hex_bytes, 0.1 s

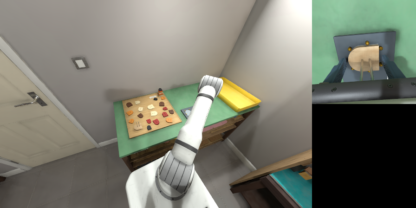R 419 741 686, 0 100 0, 35 0 -94, 76. Base. Head -25 45. Camera 1578, 0 71 71, 100 0 0

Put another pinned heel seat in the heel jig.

7928017AF8008008004FC800800800800800
